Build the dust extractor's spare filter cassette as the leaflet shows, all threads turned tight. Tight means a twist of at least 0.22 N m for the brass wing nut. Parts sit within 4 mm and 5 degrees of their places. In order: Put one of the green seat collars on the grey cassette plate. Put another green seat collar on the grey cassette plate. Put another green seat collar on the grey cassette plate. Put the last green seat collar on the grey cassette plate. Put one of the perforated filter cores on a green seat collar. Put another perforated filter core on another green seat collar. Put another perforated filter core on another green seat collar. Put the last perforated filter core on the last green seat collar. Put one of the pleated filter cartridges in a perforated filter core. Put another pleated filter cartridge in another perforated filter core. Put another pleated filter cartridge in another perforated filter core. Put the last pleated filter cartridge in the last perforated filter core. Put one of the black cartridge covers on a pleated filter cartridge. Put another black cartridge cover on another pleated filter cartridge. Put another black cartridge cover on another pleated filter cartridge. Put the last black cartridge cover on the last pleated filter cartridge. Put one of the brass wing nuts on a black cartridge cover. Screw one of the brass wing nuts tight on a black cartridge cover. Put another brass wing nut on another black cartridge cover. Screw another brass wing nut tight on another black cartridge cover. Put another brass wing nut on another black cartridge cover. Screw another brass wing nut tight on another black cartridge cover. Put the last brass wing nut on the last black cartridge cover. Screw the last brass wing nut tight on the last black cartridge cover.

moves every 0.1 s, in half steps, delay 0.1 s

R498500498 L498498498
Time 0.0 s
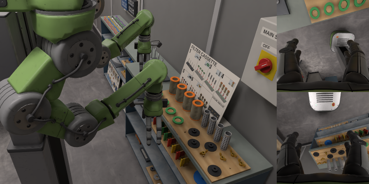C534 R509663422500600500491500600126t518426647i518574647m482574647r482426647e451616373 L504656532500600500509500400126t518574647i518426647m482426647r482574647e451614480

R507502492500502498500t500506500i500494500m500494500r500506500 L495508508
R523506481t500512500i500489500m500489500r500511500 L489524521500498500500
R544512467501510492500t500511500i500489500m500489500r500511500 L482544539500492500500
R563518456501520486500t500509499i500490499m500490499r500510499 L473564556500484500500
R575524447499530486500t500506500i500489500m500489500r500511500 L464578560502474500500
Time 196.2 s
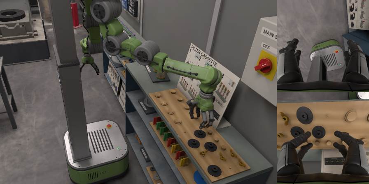C534 R572694469500600500465500594061t519461646i518539646m482539646r482461646e506624508 L401754683500600500600500499126t518574647i518426647m482426647r482574647e428666616

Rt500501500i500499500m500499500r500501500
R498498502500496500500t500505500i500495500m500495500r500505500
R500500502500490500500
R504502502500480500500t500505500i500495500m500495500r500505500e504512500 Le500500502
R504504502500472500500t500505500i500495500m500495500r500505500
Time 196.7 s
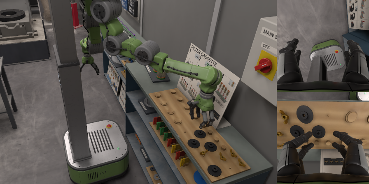C534 R573695470500600501458499591052t519466646i518534646m482534646r482465646e507625508 L401754683500600500600500499126t518574647i518426647m482426647r482574647e428666616

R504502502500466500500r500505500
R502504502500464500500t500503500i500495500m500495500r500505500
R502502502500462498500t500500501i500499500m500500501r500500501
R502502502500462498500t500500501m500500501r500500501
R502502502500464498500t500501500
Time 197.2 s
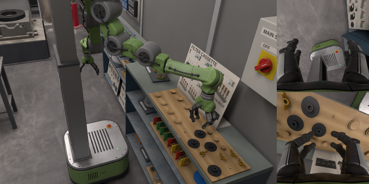C534 R574696470500600501431499573045t519469647i518530647m482531647r482469647e508625508 L401754683500600500600500499126t518574647i518426647m482426647r482574647e428666616

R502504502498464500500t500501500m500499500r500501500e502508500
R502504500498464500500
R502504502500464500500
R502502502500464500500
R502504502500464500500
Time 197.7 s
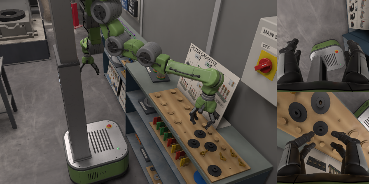C534 R575698470499600500411499546044t519470647i518530647m482530647r482470647e509625508 L401754683500600500600500499126t518574647i518426647m482426647r482574647e428667616

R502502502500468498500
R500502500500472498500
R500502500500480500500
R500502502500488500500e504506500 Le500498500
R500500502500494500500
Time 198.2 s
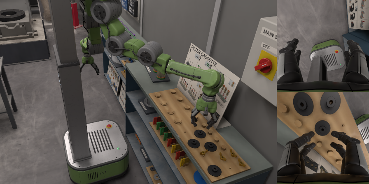C534 R576699470500600500403500526044t519470647i518530647m482530647r482470647e510625507 L401754683500600500600500499126t518574647i518426647m482426647r482574647e428667616

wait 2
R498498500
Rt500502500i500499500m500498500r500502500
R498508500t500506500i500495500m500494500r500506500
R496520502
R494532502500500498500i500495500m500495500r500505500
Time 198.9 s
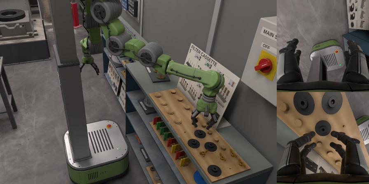C534 R576701470499600500403499525036t519475647i518527647m482526647r482474647e510626507 L401754683500600500600500499126t518574647i518426647m482426647r482574647e428667616

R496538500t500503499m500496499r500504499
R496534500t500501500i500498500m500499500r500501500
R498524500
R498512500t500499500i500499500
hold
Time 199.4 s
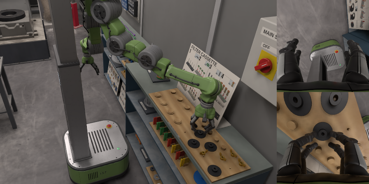C534 R576709470500600500403500525031t519477647i518524646m482524647r482476647e510629507 L401754683500600500600500499126t518574647i518426647m482426647r482574647e428667616

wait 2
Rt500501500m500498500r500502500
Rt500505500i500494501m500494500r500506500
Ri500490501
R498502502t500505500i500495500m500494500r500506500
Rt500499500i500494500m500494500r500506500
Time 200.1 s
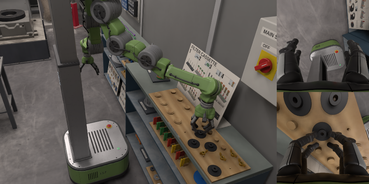C534 R576708470500600500403500525023t519480647i518519647m482518647r482482647e510629507 L401754683500600500600500499126t518574647i518426647m482426647r482574647e428667616

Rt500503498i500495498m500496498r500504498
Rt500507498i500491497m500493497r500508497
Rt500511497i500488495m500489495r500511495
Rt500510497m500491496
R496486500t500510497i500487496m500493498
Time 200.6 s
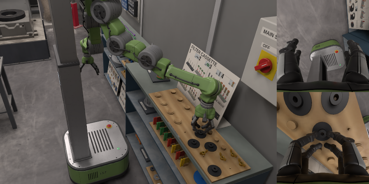C534 R576709470500600500403500525019t519481646i518517646m482507643r482493643e510629507 L401754683500600500600500499126t518574647i518426647m482426647r482574647e428667616

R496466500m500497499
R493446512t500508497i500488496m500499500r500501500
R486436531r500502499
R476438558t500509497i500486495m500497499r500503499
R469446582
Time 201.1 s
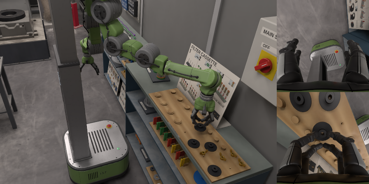C534 R575698474501600500403501525019t519482646i518517646m482507643r482493643e507628510 L401754683500600500600500499126t518574647i518426647m482426647r482574647e428667616

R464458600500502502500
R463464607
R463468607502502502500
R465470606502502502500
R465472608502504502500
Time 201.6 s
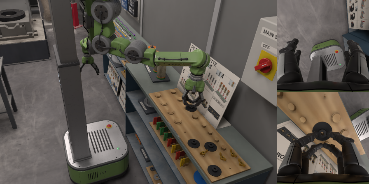C534 R565687502501600499404501527019t519482647i518516646m482506643r482493643e491631526 L401754683500600500600500499126t518574647i518426647m482426647r482574647e428667616

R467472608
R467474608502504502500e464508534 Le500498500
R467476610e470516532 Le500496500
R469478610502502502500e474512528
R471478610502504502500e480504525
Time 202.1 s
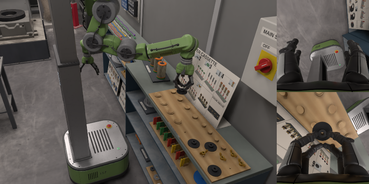C534 R557681530501600499404501530019t519482647i518516646m482506643r482493643e481633535 L401754683500600500600500499126t518574647i518426647m482426647r482574647e428666616

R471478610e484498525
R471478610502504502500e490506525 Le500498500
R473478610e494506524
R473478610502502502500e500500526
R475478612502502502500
